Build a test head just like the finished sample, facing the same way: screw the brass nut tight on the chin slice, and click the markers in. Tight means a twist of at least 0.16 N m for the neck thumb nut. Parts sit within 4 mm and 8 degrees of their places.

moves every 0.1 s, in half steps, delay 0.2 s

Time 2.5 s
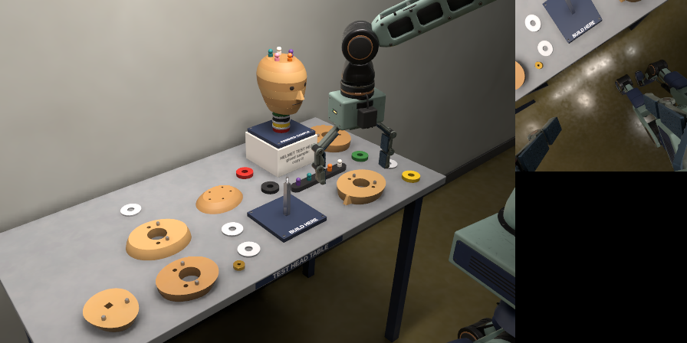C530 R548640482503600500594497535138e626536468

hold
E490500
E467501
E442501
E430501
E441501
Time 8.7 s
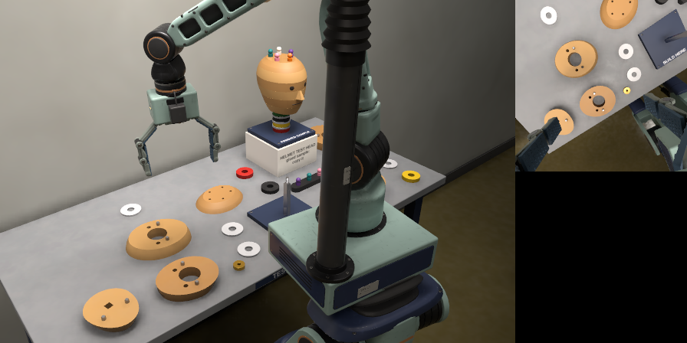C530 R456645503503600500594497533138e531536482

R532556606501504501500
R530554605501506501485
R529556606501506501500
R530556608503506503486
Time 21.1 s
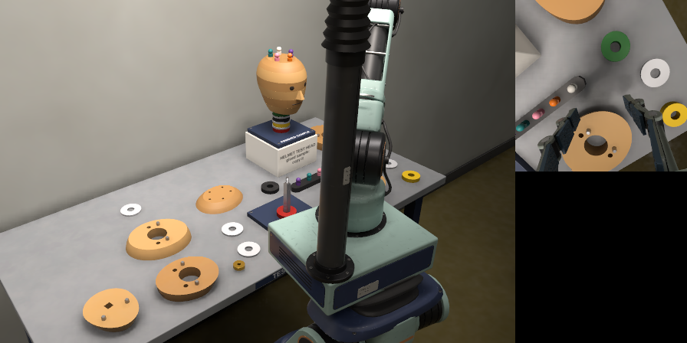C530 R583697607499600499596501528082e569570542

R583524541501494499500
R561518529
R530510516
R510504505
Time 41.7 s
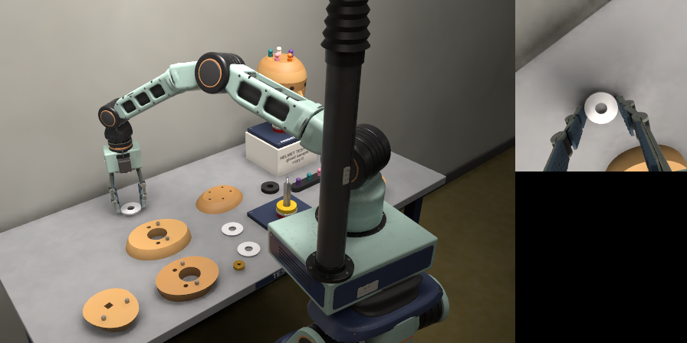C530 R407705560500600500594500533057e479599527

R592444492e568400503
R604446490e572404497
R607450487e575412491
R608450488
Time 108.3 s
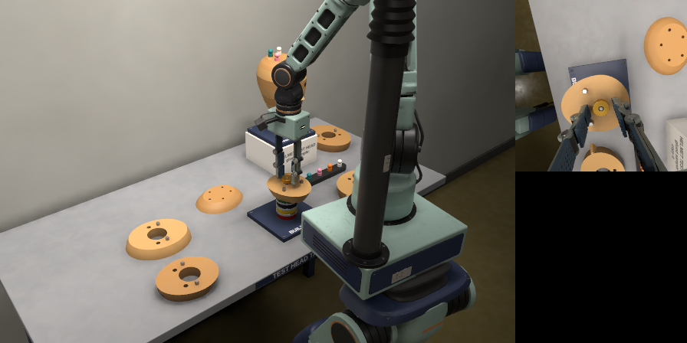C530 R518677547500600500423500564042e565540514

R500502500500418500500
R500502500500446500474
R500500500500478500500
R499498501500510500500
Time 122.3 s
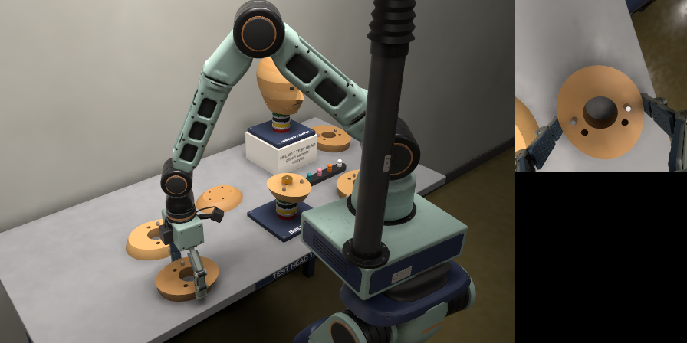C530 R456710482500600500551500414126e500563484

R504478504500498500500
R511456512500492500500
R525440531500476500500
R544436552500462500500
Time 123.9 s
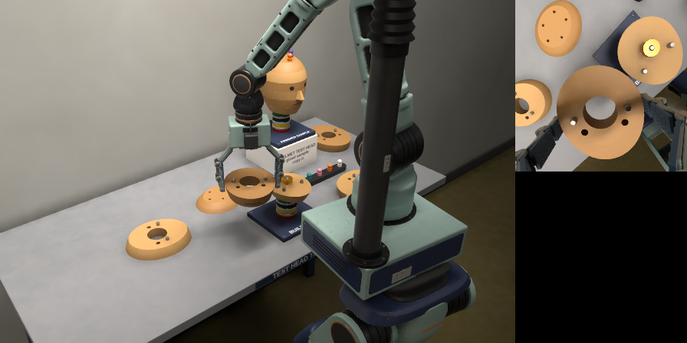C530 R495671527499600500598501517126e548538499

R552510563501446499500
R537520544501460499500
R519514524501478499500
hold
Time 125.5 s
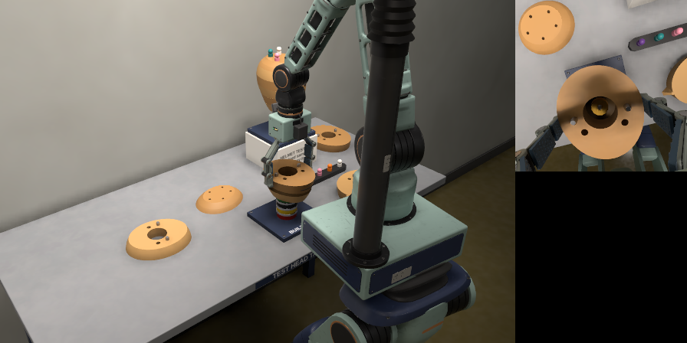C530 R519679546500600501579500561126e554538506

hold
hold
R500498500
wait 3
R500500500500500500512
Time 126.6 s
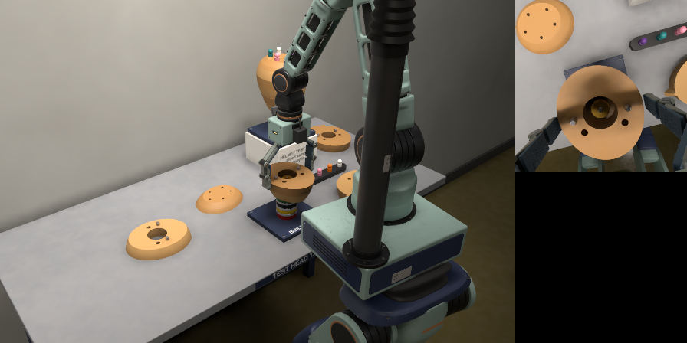C530 R519680546500600501579499561138e553539507

hold
R500472500
R504446502500502500500
R525444507500512500500
R549458518500522500485
R581468532499538501500
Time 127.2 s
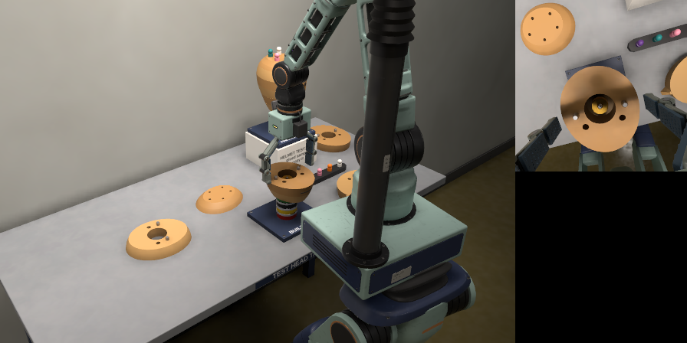C530 R519674546500600501580499560138e556537502

R603478539497552500465
R614498545499558499500
R614518545499560499464
R608540545499560499500
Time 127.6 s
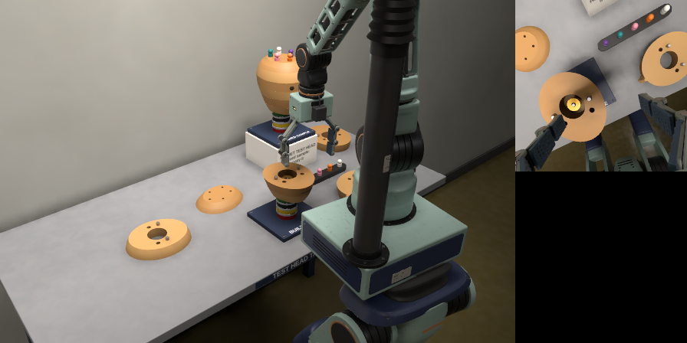C530 R535667552499600501593501537120e561535494

R605556545500560497474
R598568543500560497500
R594576541500560497486
R591578541500556497500
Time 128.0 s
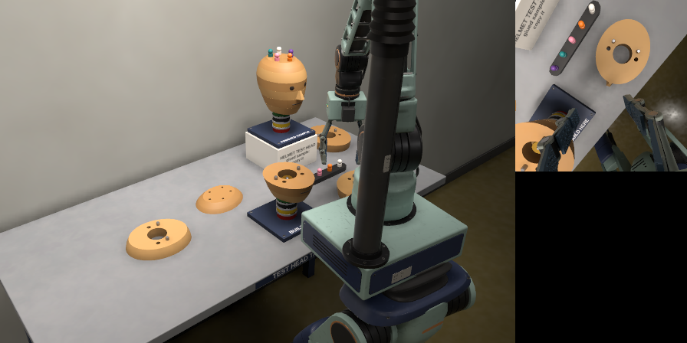C530 R559674562499600500600501493079e564537505

R587574540501554499500
R572562532503544497500
R551544521503532497500
R526524511501518499500
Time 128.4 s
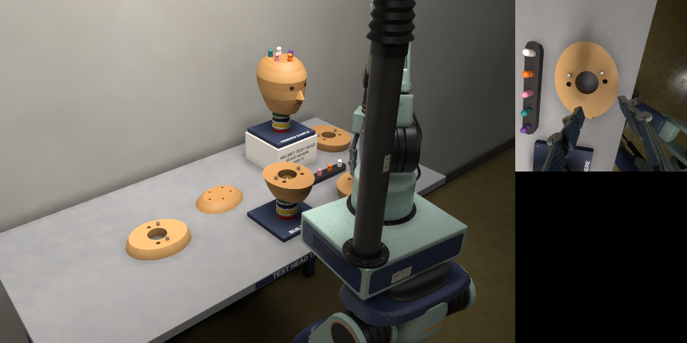C530 R579691571499600499587501451065e569546527

hold
hold
hold
R500522503
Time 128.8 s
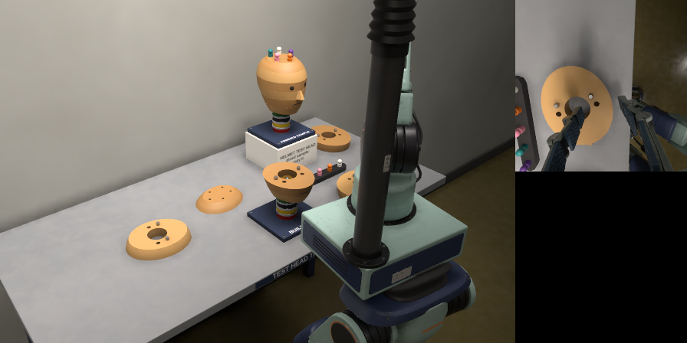C530 R587697574499600500579500438065e572550533

R498542504
R497548503500498500500
R499542501
R500526500
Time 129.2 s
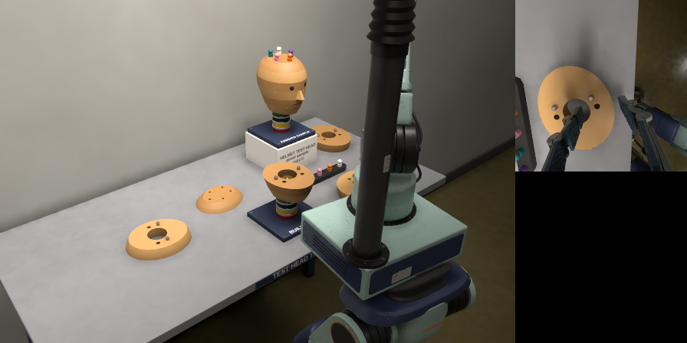C530 R586701574500600500579500439065e572553537

hold
hold
R500498500500500500470
R500500500
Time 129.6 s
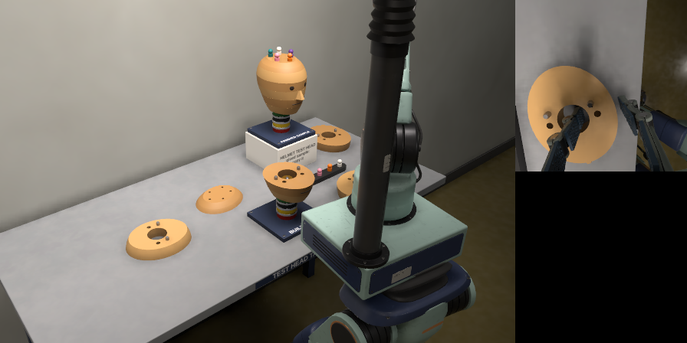C530 R586707574500600500579500439065e574556542

hold
hold
hold
hold
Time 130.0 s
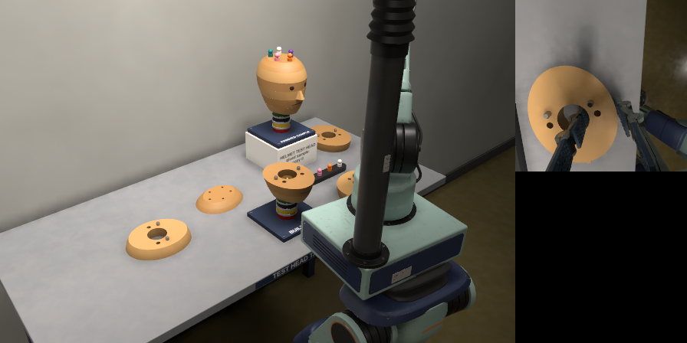C530 R586707575500600500579500439046e574556542

hold
hold
R497470500499496499500
R490436498499490499500
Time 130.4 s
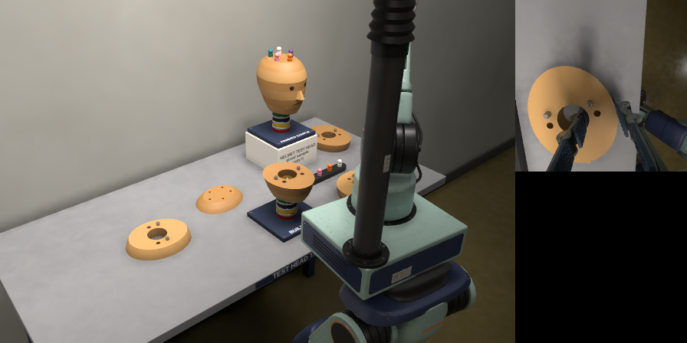C530 R586707574499600500579501439045e574556541

R473408497501476499500
R458394492500458500500
R447392492500446500500
R441398489500444500500
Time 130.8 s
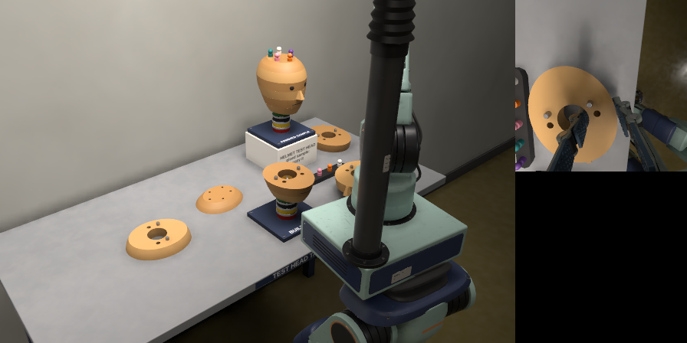C530 R582692574500600500587500451045e568546526

R433406485499442501500
R422416482499438501500
R408432478500436503500
R397450472500436503500
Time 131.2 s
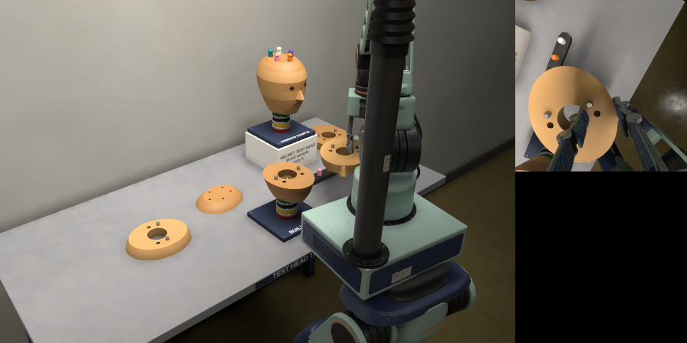C530 R570673571501600500599499486045e566539511

R393476468499438501500
R393496468499440501500
R412512472500448503500
R439520480500462503500
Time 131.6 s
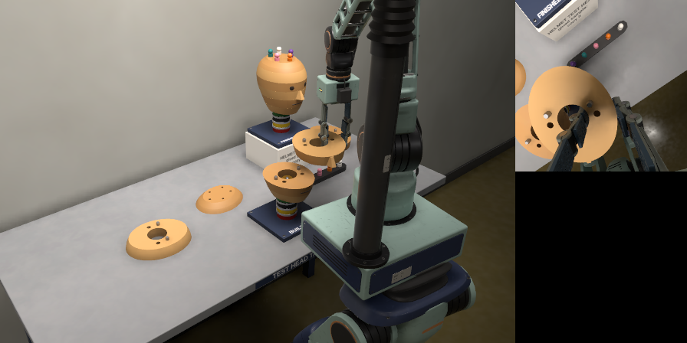C530 R546662565501600500592499540045e562536499

R468514491498480504500
hold
hold
hold
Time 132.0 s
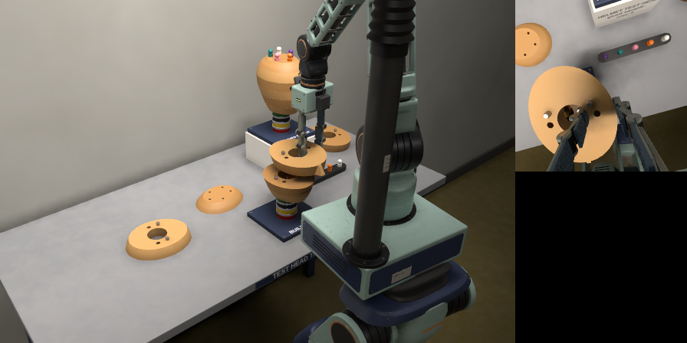C530 R535665561501600500580499560045e560536500

R488504487
R474508472500500503500
R468508467498500504500
R470508470
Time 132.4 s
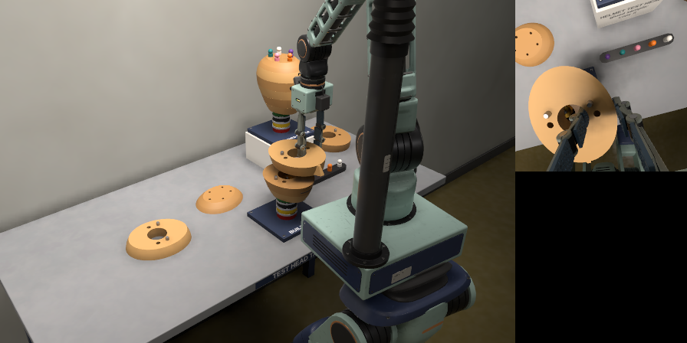C530 R534666560500600500580500560045e560536500

R481512482
R493514493
R500514500
R500514500
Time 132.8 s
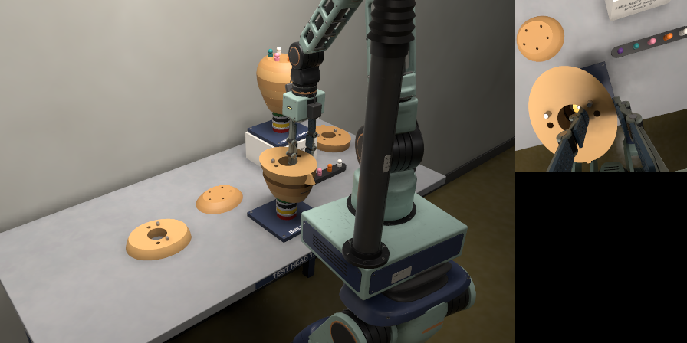C530 R527669554498600500580501560045e559536500

R500508500
hold
hold
R500498500500500500500
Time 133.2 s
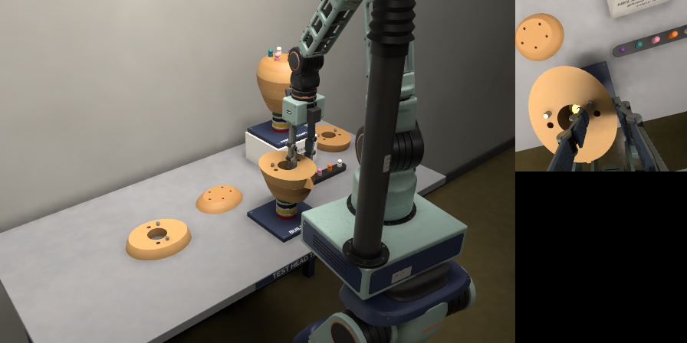C530 R527671554498600499580503560045e558537502

hold
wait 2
R500500500500500500517
R500502500
hold
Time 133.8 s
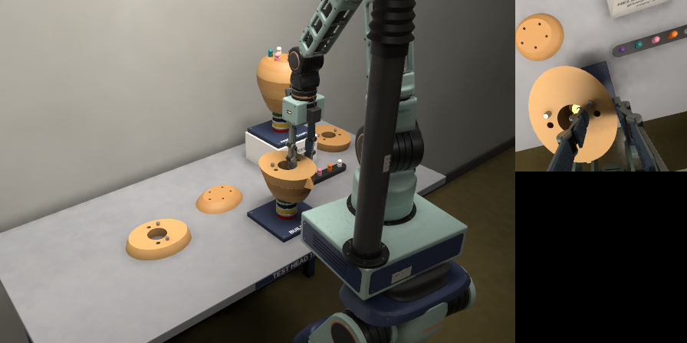C530 R527671554498600499580502560045e558537502

R501502499501502501500
hold
R500500500500500500500
hold
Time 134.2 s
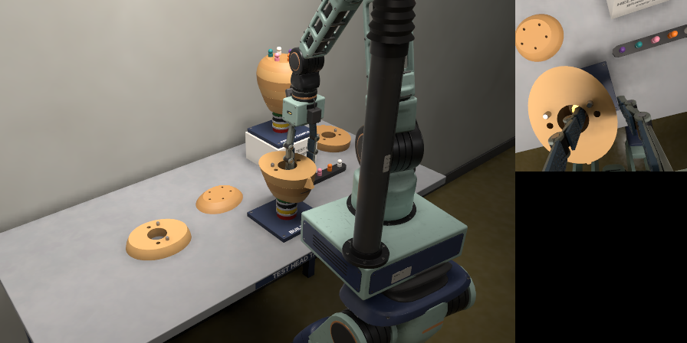C530 R528671554497600499580503560062e558537502

hold
hold
R500470500
R501440501
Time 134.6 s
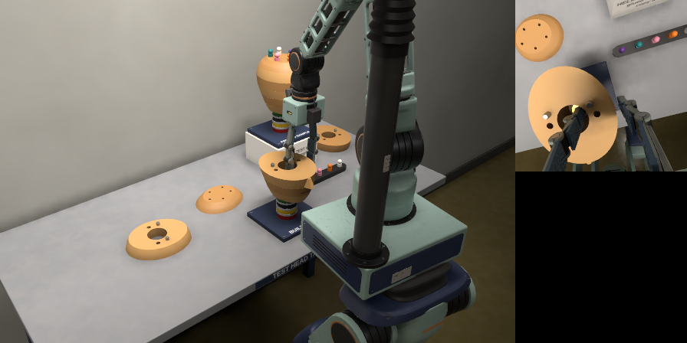C530 R528671554498600499580502560062e558537502

R511440512500506500500
R520458531500516500500
R537474561500530500500
R554488583499542499505
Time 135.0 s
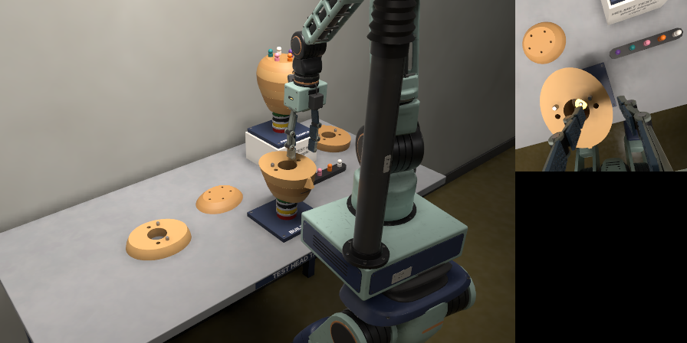C530 R529661556497600500582502557062e561535495

R563508597499548499500
R562522601501548499508
R560534599501546499500
R560542599501546499503
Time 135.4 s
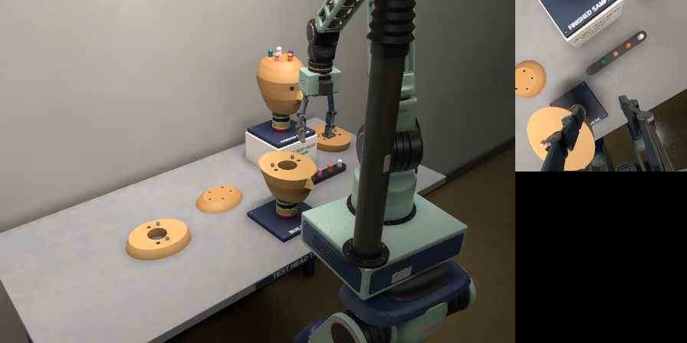C530 R541660574498600499596502528069e561537504

R557546599501546499500
R557548599501546499504
R556550600501546499500
R553548600501546499504
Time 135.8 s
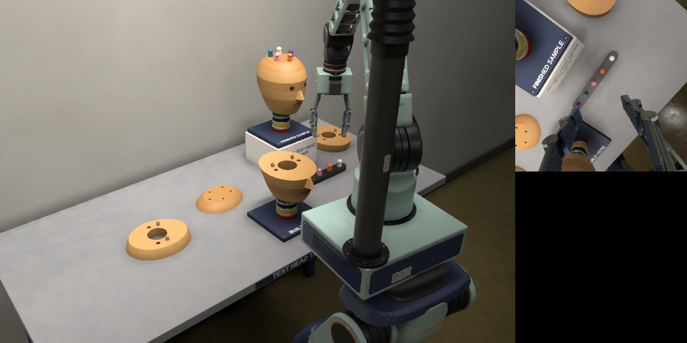C530 R554669596498600499600502493076e561544523

R550548600503548497500
R546552604503550497500
R537556607501552499500
R529556606501554499500
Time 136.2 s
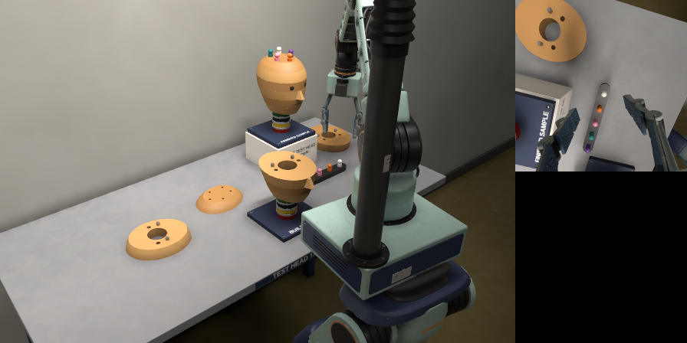C530 R566679618499600499591500458083e561557543

R519556607501556499500
R506556602503554500500
R499548585504546499500
R494534562504536499500
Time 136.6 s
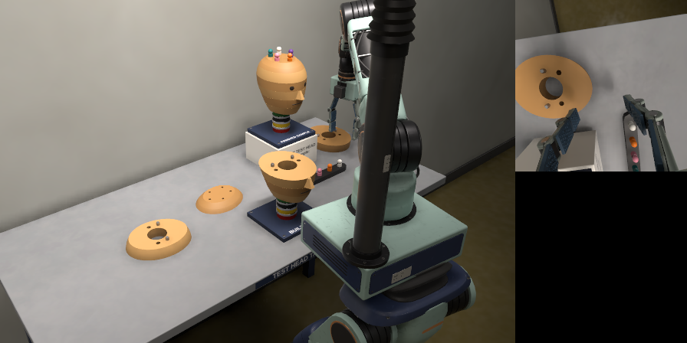C530 R572691641500600498567499426083e561579561

R493516534503520500500
R495506513
R497500503503500500503
hold
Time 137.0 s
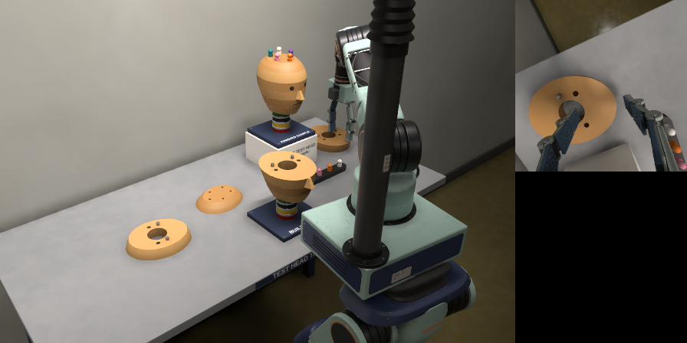C530 R571697652500600499549499413083e562598570

hold
hold
hold
R497520503
R496540504500498500500
